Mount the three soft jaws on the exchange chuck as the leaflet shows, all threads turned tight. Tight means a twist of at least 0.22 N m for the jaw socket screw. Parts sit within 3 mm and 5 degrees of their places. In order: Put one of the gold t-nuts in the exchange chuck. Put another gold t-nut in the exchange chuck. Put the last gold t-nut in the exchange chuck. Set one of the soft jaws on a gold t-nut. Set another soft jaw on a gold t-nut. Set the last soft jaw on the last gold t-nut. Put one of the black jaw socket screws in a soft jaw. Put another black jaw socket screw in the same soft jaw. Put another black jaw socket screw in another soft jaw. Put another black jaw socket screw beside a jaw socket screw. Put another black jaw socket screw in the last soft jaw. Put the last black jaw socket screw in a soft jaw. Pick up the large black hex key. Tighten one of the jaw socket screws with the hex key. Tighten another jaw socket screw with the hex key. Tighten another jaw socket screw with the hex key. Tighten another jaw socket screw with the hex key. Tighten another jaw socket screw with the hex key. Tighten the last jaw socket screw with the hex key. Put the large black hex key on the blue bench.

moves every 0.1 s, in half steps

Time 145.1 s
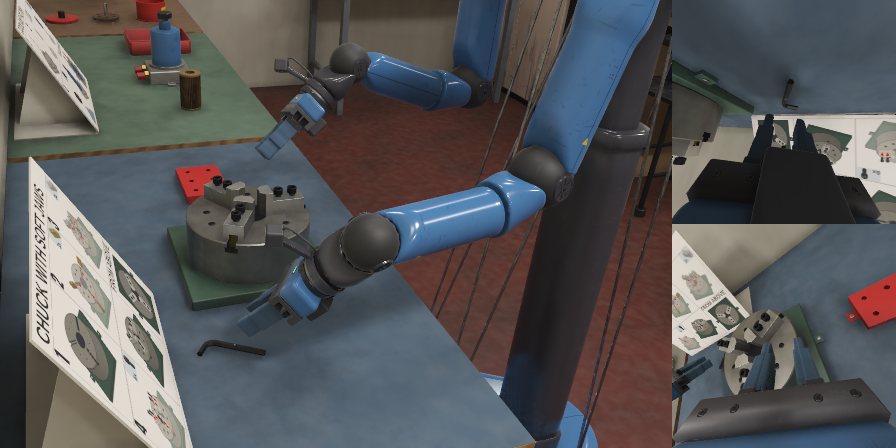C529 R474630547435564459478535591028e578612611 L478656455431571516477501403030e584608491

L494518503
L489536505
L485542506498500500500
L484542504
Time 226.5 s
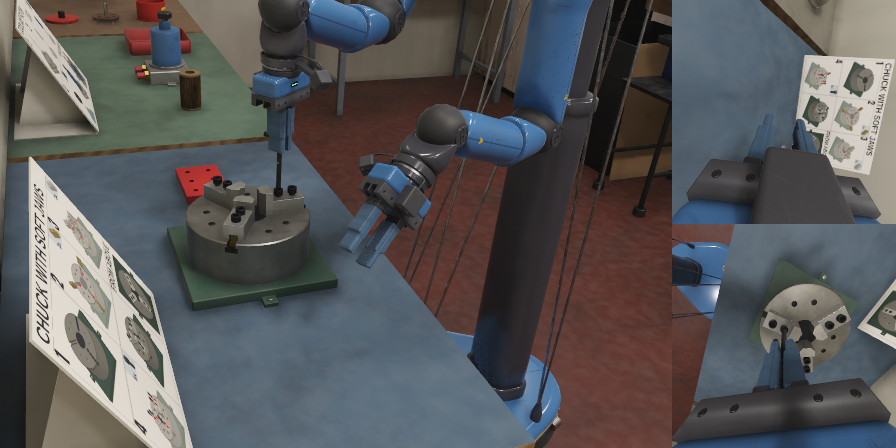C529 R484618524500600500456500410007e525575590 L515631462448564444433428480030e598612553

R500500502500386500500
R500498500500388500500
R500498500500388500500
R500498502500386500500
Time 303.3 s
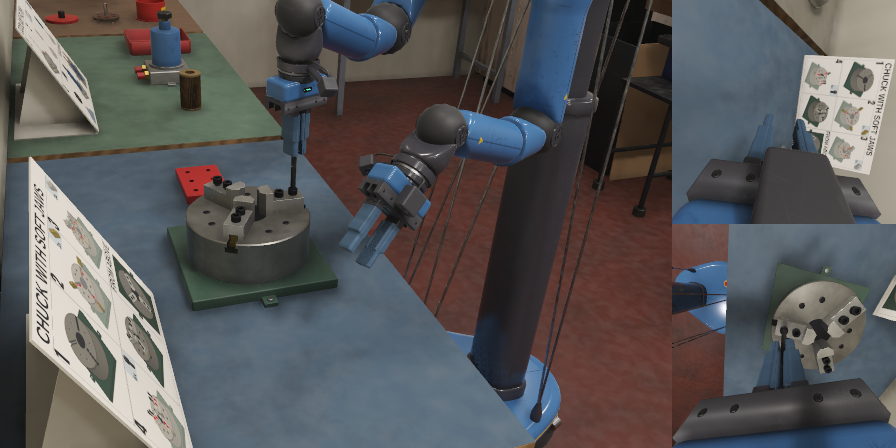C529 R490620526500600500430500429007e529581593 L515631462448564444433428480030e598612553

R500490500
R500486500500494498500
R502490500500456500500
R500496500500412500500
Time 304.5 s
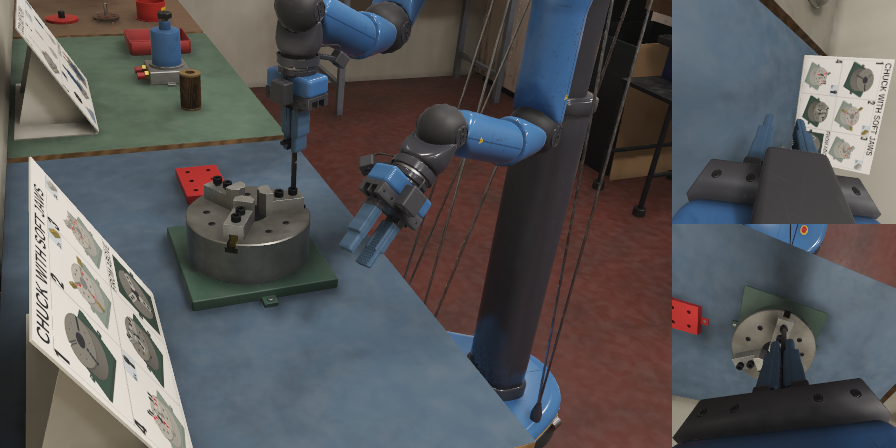C529 R490618526500600500577500436007e529580592 L515631462448564444433428480030e598612553

R500498500500392500500
R500498500500392500500
R500500500500392500500
R500500500500392500500
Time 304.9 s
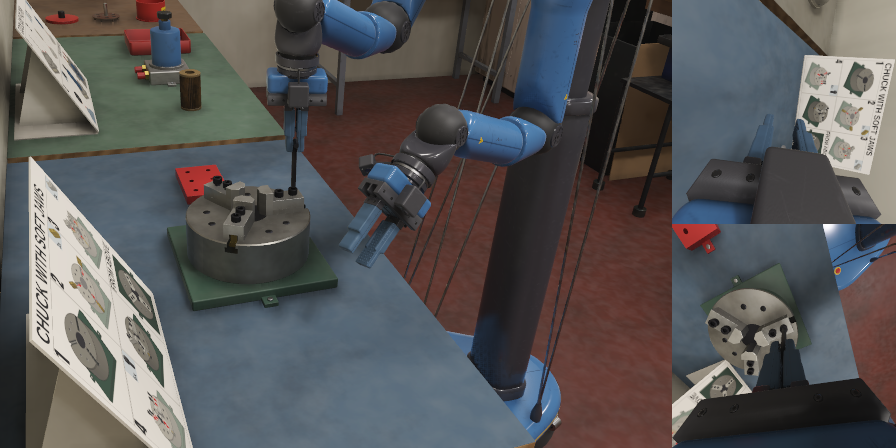C529 R490618526500600500597500523007e529580592 L515631462448564444433428480030e598612553

R500498500500392500500
R500498500500392500500
R500498500500392500500
R502500500498390500500
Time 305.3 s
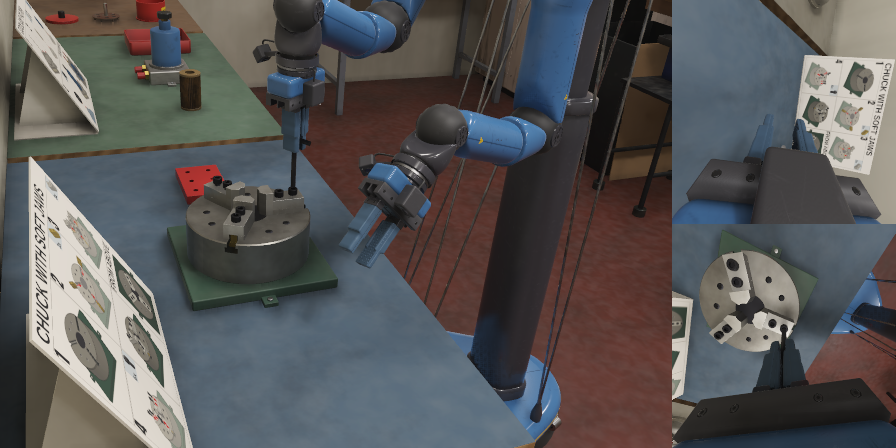C529 R490618526500600500549499587007e528580592 L515631462448564444433428480030e598612553

R502500500498392500500
R500500502500398500500
R500498502500428500500
R500500500500462500500
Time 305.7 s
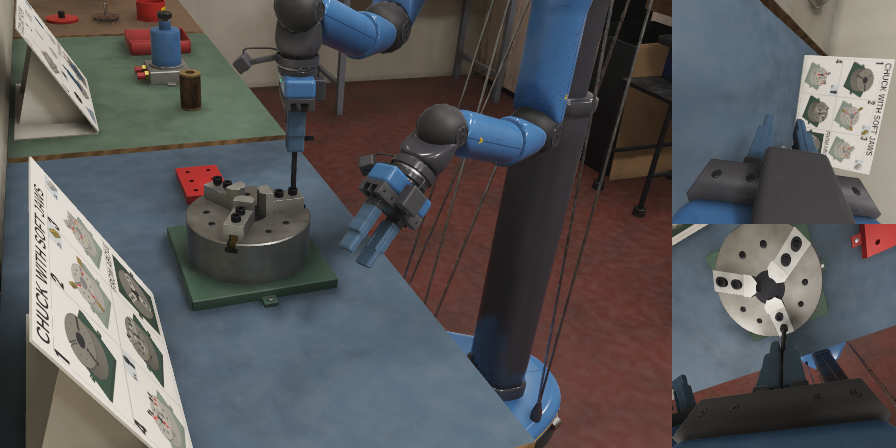C529 R490618526500600500479500598007e529580592 L515631462448564444433428480030e598612553

R500504500500484500500
R500506500
R500506500
R500506500
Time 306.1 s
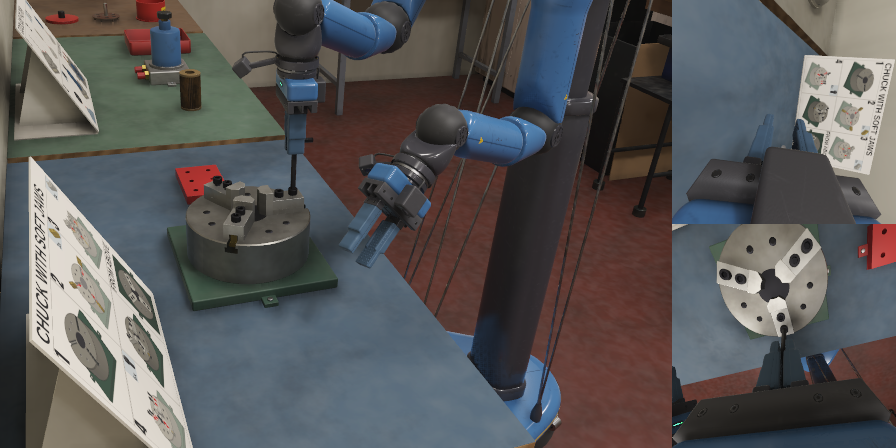C529 R490619526500600500473500596007e529580592 L515631462448564444433428480030e598612553

hold
hold
hold
R502500500500546500500
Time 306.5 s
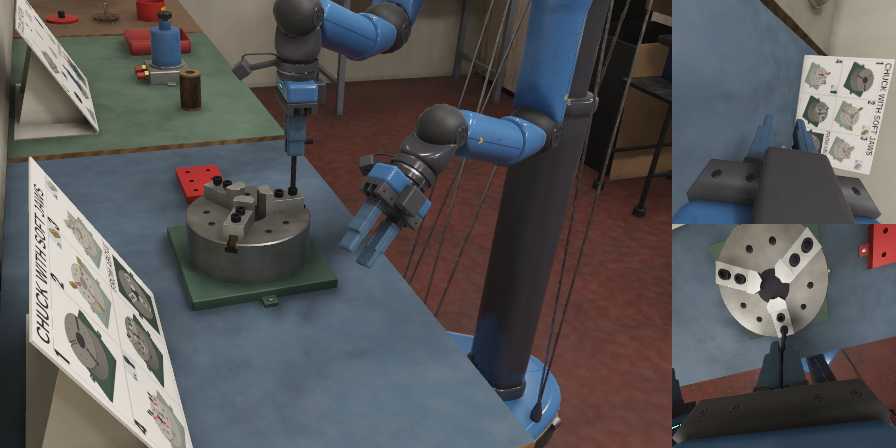C529 R490620526500600500473500596007e529580592 L515631462448564444433428480030e598612553

R502500500500594500500
R500500500500608500500
R500500500500610500500
R500500500500610500500
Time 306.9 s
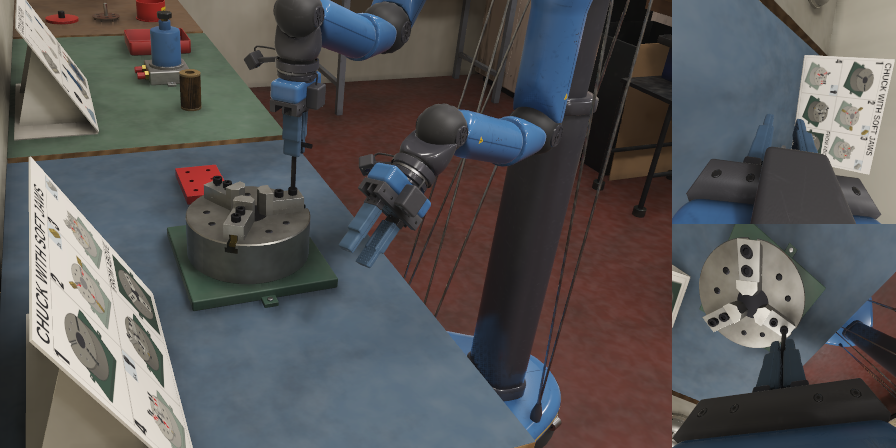C529 R490620526500600500538500593007e529580592 L515631463448564444433428480030e598612553

R500500500500610500500
R500500500500610500500
R502500500500612500500
R502500502500612500500
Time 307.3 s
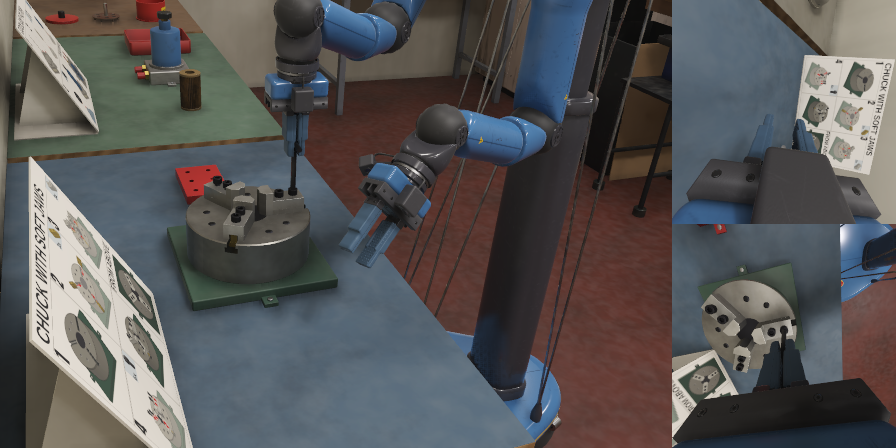C529 R490620526500600500597500522007e529580592 L515631462448564444433428480030e598612553

R502500502500610500500
R500500500500610498500
R500500500500610498500
R502500500500610500500
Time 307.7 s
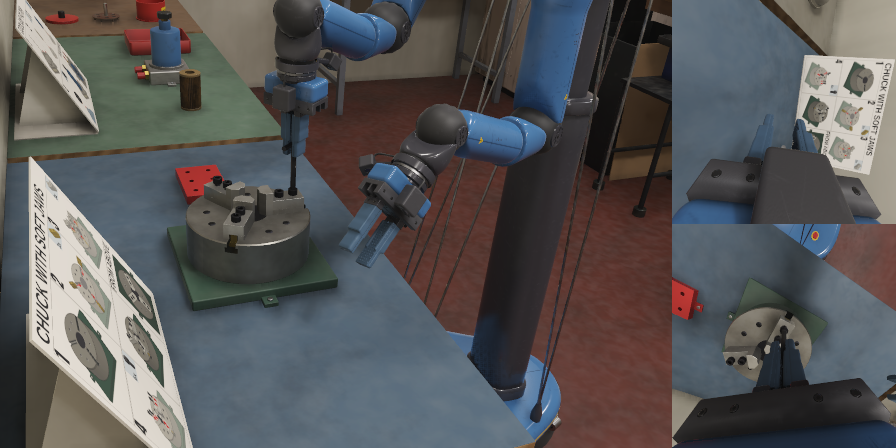C529 R490620526500600500581500442007e529580592 L515631462448564444433428480030e598612553

R502500500500610500500
R502500500500612500500
R502500500498612500500
R502500500498610500500
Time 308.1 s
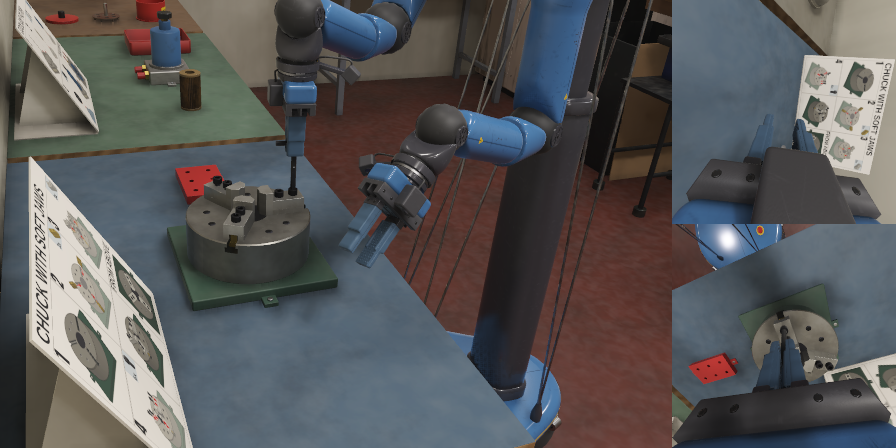C529 R490620526499600500510500400007e529581593 L515631462448564444433428480030e598612553

R502500500500610498500
R500500500500610498500
R502500500500602498500
R502498500500564500500
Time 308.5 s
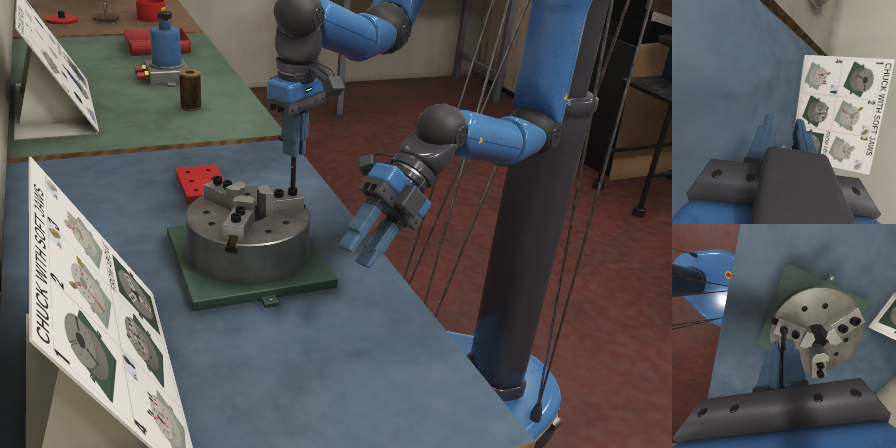C529 R490620526500600500434500425007e529581592 L515631462448564444433428480030e598612553

R502494500
R502490500
R502486500498492498500
R502490500498454498500
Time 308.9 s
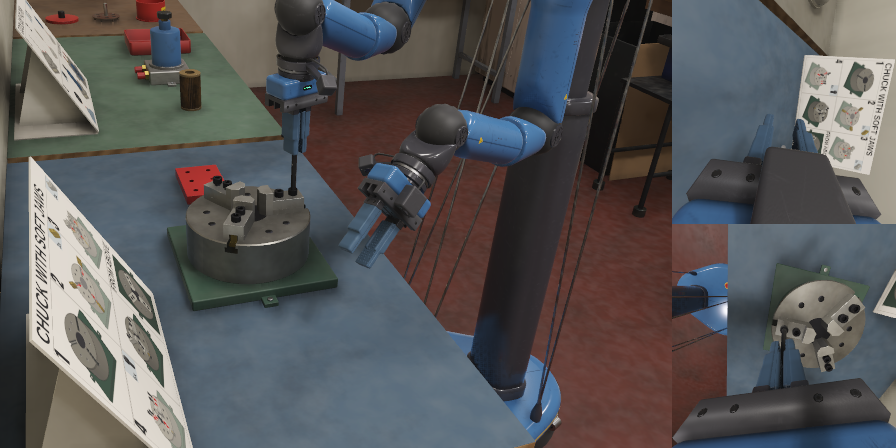C529 R490619526500600500428500431007e529580592 L515631462448564444433428480030e598612553

R498496502500414500500
R498498500500396502500
R500500500500392500500
R500500500500392500500
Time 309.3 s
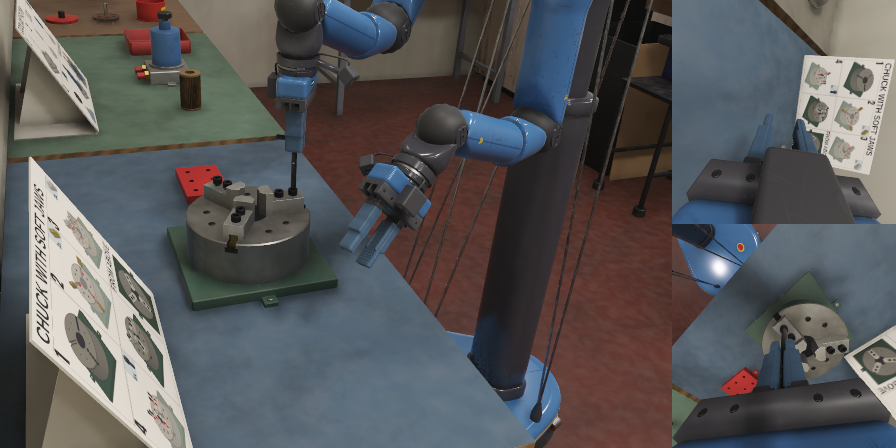C529 R490618526500600500495500400007e529580592 L515631462448564444433428480030e598612553

R500498500500394500500
R500498500500392500500
R500500502500392500500
R500500502500392500500
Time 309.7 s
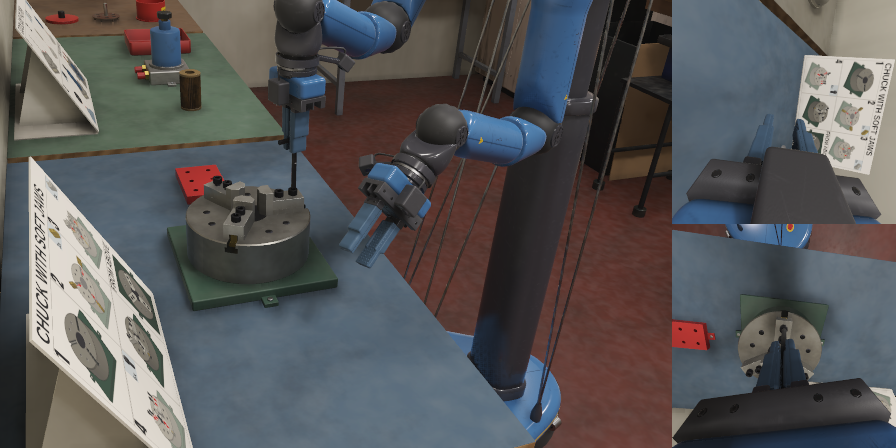C529 R490618526500600500570500428007e529580592 L515631462448564444433428480030e598612553

R500498500500392500500
R500498500500392500500
R500500500500392500500
R500500500500392500500
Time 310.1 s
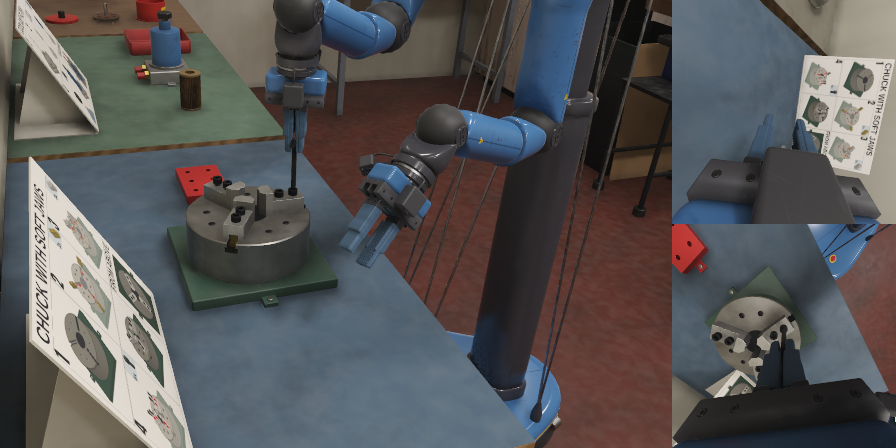C529 R490618526501600500600499493007e528580592 L515631462448564444433428480030e598612553

R500498500498392502500
R500498500498392500500
R502500500500392500500
R500498500500392500500
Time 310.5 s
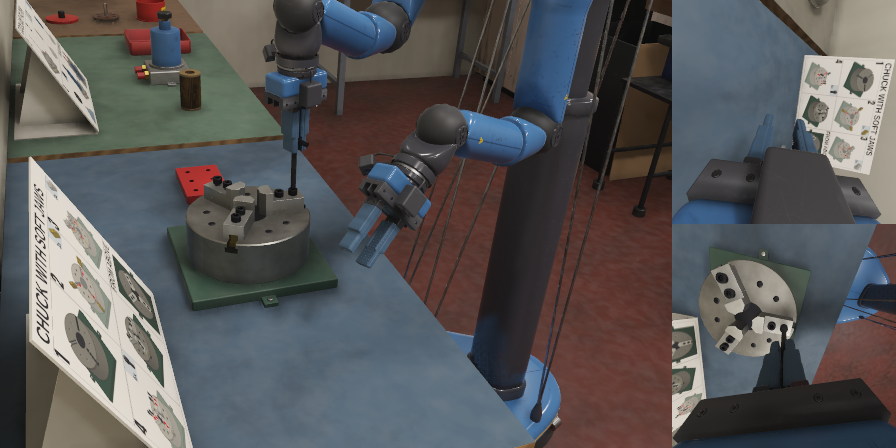C529 R490618526500600500565500576007e529580592 L515631462448564444433428480030e598612553

R500498500500392500500
R500498500500392500500
R502500500500398500500
R502500500498428500500
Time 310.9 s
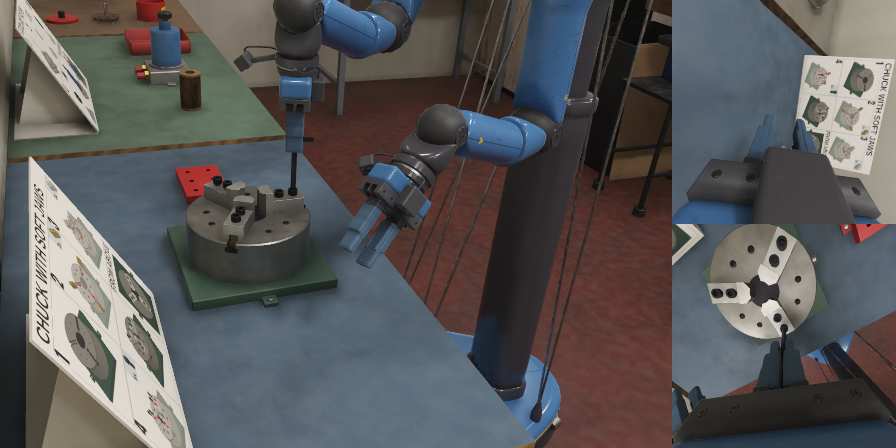C529 R490618525501600500490500600007e529580592 L515631462448564444433428480030e598612553

R500502500498462500500
R500504502500484500500
R500504502
R500506500
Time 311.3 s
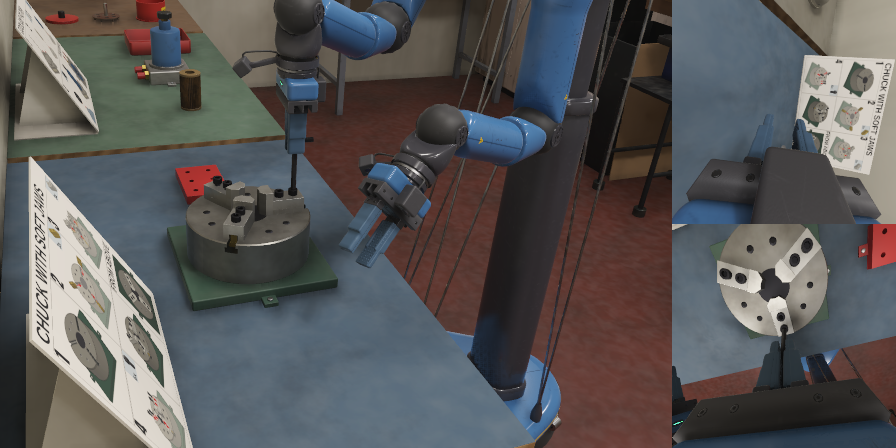C529 R490619526500600500472500596007e529580592 L515631462448564444433428480030e598612553

R500506500
R502504500
hold
hold
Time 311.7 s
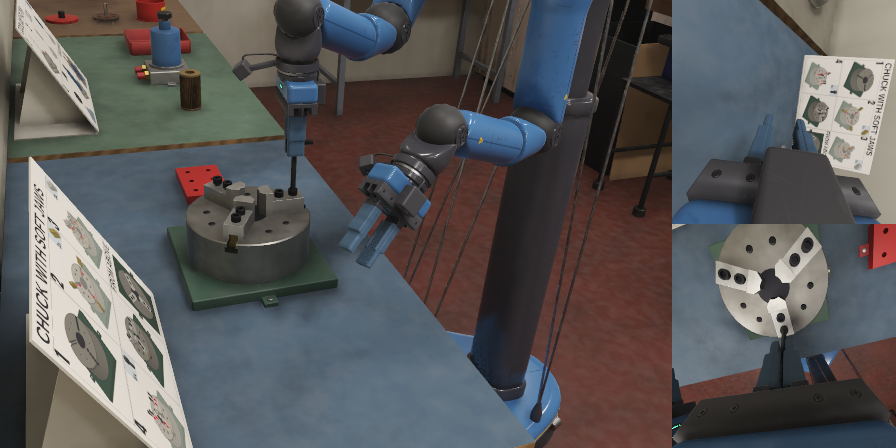C529 R490620526500600500473500596007e529581592 L515631462448564444433428480030e598612553

R500500500500548500500
R500500500500596500500
R500500500500612500500
R500500500500614500500
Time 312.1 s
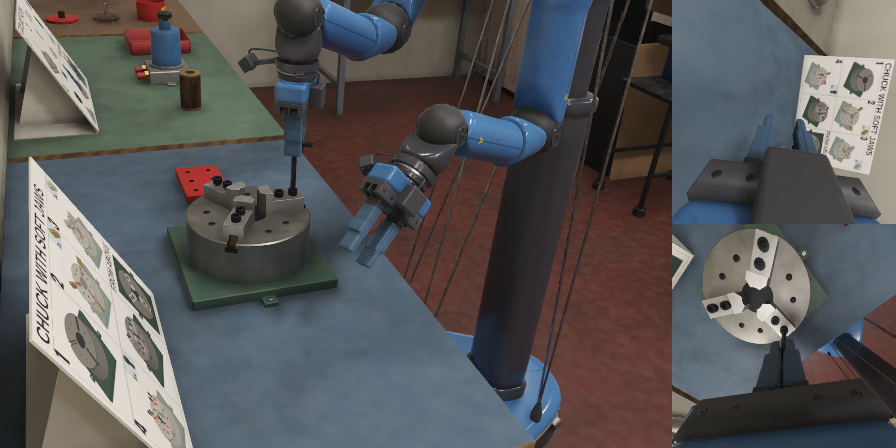C529 R490620526500600500519500598007e529580592 L515631462448564444433428480030e598612553

R500500500500614500500
R500500500500614500500
R500500500500614500500
R502500500500614500500
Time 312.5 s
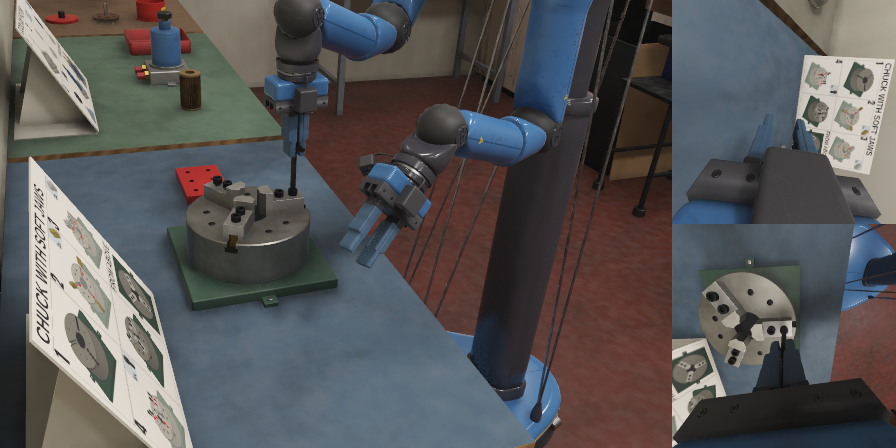C529 R490620526500600500592500539007e529580592 L515631462448564444433428480030e598612553

R502500500500614500500
R502500500500614500500
R500500500498614498500
R500500502498614498500
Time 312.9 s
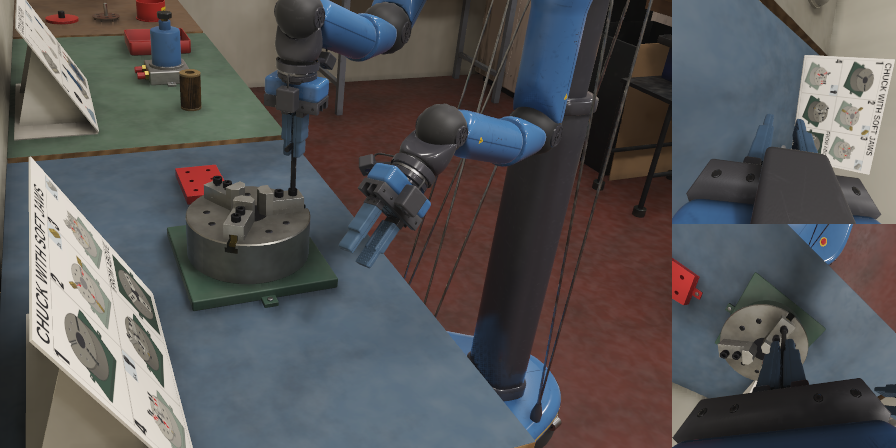C529 R490620526500600500589500454007e529581593 L515631462448564444433428480030e598612553

R502500500500614500500
R502500500500614500500
R502500500500614498500
R502500500500614498500
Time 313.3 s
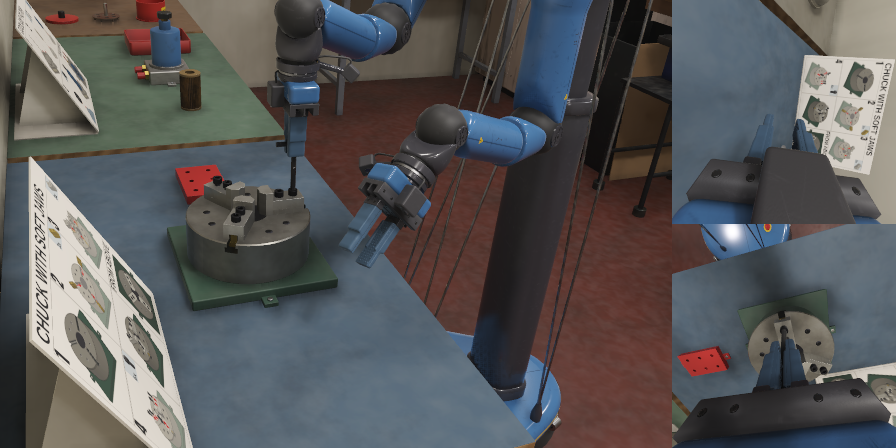C529 R490620526500600500532500405007e529581593 L515631462448564444433428480030e598612553

R502500500500614498500
R502500500500606498500
R502500500500566500500
R502500500500524500500
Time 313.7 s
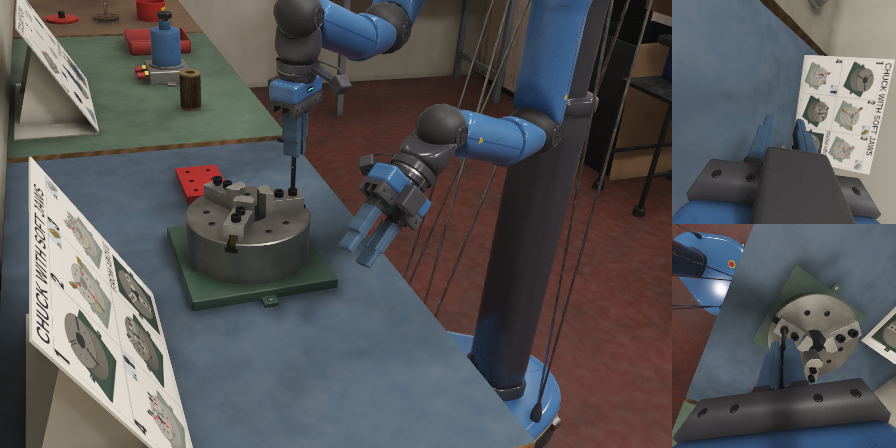C529 R490620526500600500454500411008e529580592 L515631463448564444433428480030e598612553

hold
hold
R500500500498484500500
R500498500498470500500
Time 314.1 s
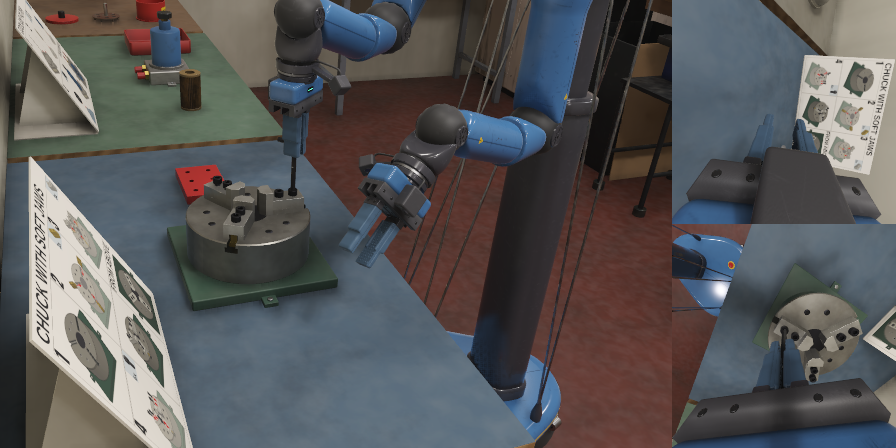C529 R490620526500600501454501411008e529581593 L515631462448564444433428480030e598612553

R500490500498476500500
R500480500500482500500
R498476498500462500500
R492476499500436500500
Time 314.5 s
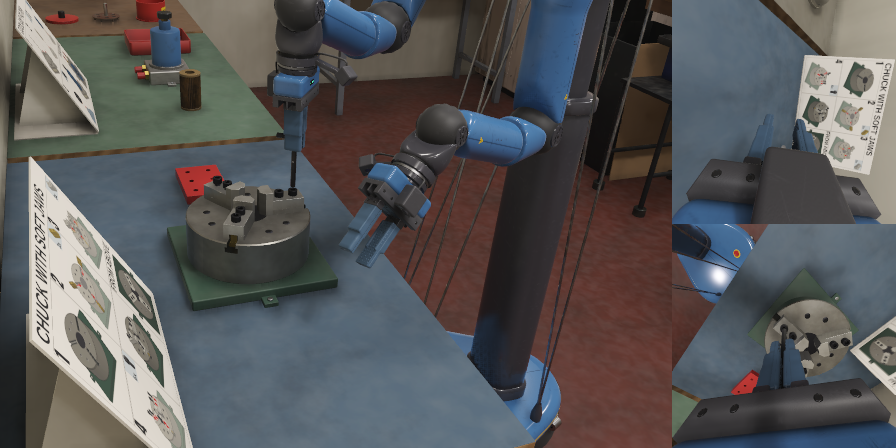C529 R490617526500600500479500402008e529580592 L515631462448564444433428480030e598612553

R484484502500412500500
R476496503500398500500
R470502504500392500500
R470500504500390500500
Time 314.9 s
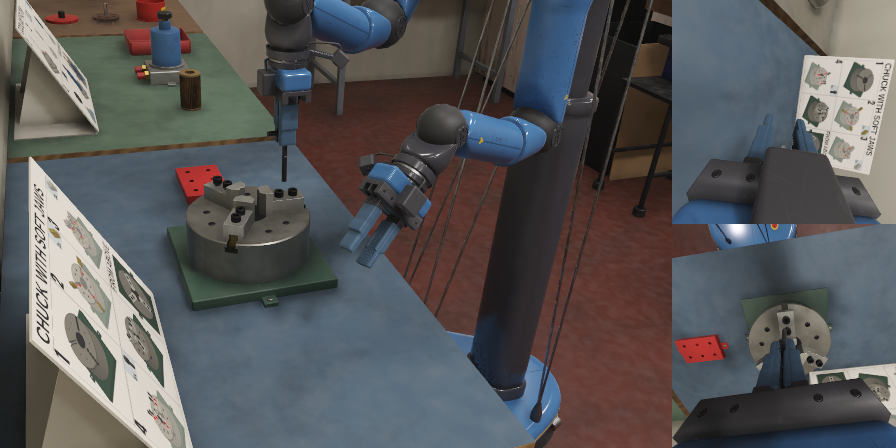C529 R486615526500600500541500409008e526577591 L515631462448564444433428480030e598612553

R472500501500390500500
R472500501500388502500
R472500501500388502500
R472500501500390500500
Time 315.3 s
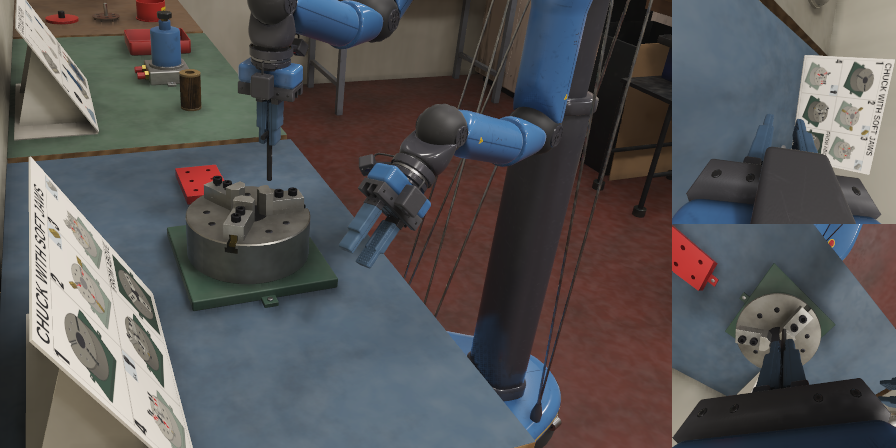C529 R479616526500600500598500481008e522574591 L515631462448564444433428480030e598612553

R472500503500390500500
R472500503498390500500
R472500501498388500500
R472502501500388500500
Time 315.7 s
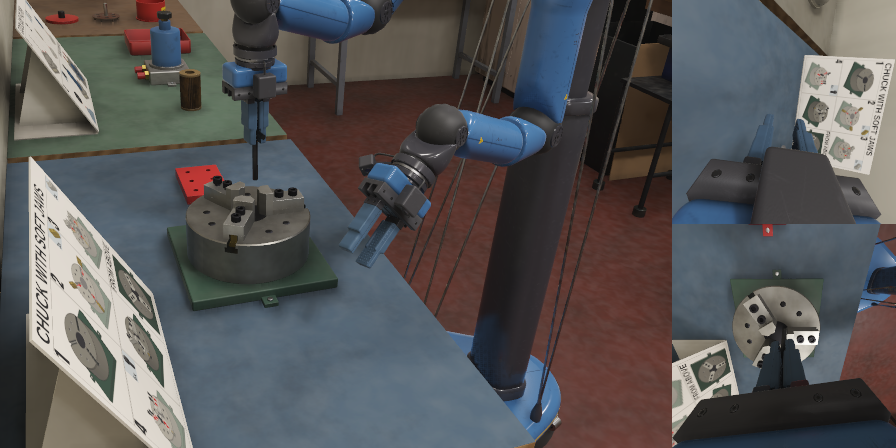C529 R472616527501600500579500561008e518571590 L515631462448564444433428480030e598612553

R472500501500390502500
R472500503500392502500
R476500503498404500500
R482500502500422500500
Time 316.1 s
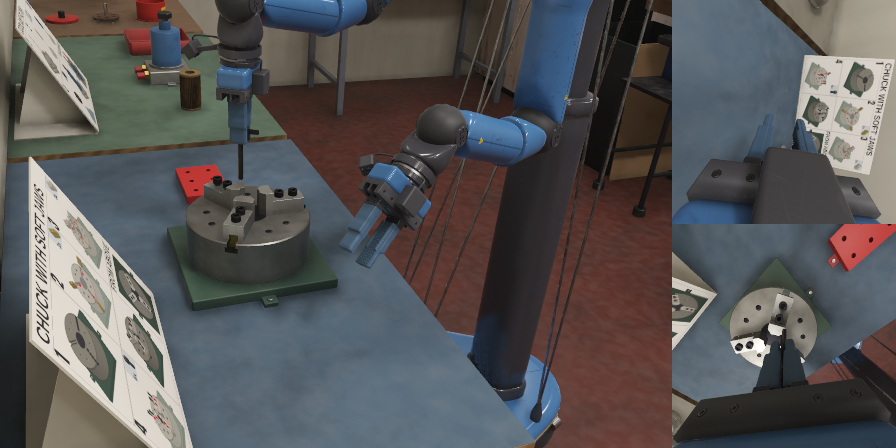C529 R466616527500600500511500599008e515566590 L515631462448564444433428480030e598612553

R486500502500446500500
R492498499500466500500
R496498500500484500500
R500498500500494500500
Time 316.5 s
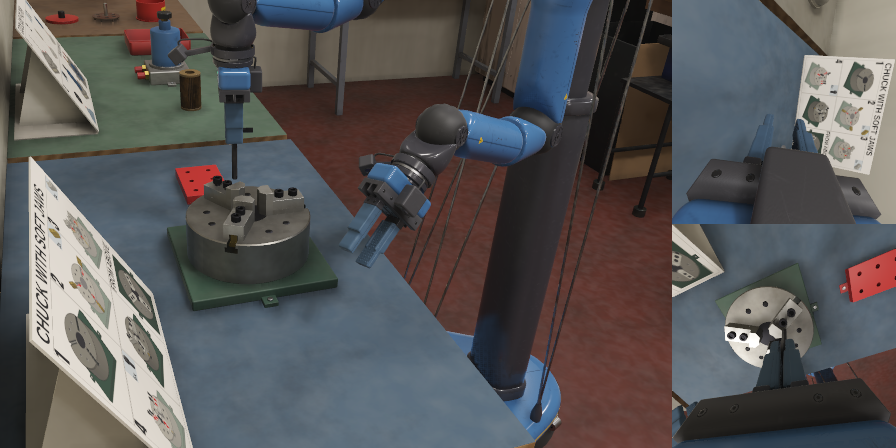C529 R464616527500600500482500598008e514564589 L515631462448564444433428480030e598612553

hold
hold
hold
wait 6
R494500501500490500500
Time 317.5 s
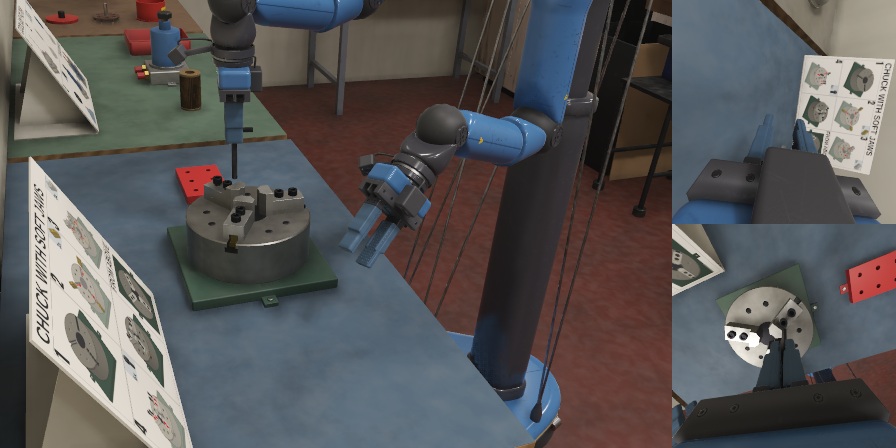C529 R464616527500600500481500598008e514564589 L515631462448564444433428480030e598612553

R488502499498480500500
R486502498498478500500
R488502497500480502500
R494502497500486502500
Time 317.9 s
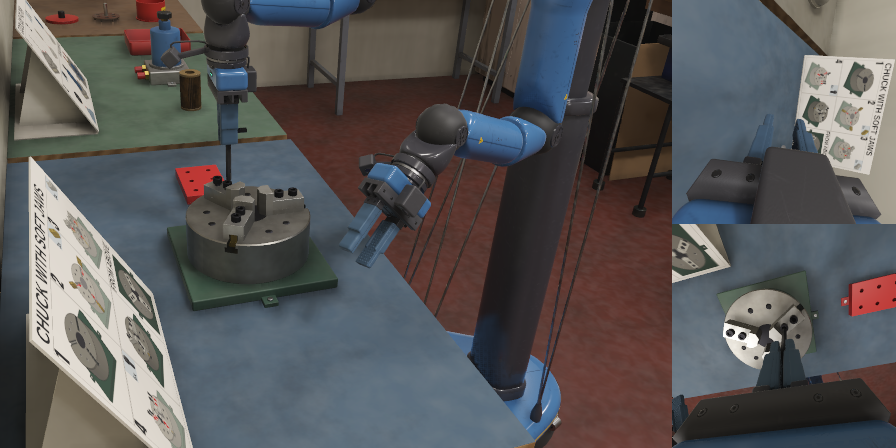C529 R461617527500600500466500594008e512561589 L515631462448564444433428480030e598612553

R500502498
R502502500
R500504502
R500506502
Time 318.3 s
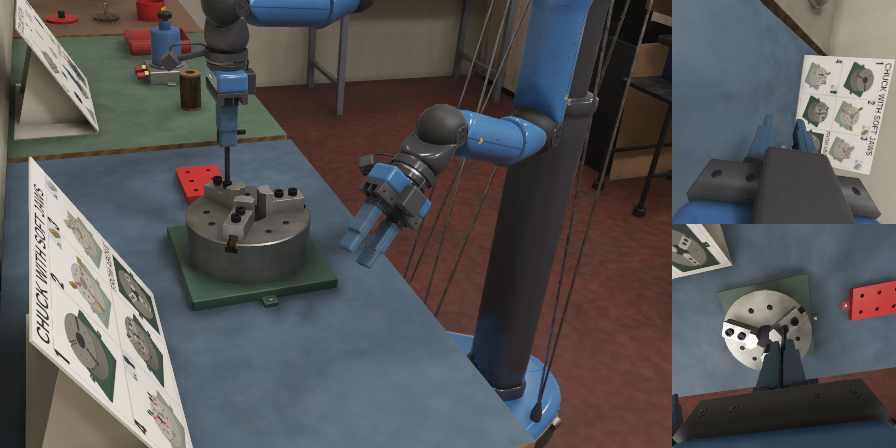C529 R461618527500600500464500593008e512561589 L515631462448564444433428480030e598612553

R500506500
R500508500
R500512500
hold
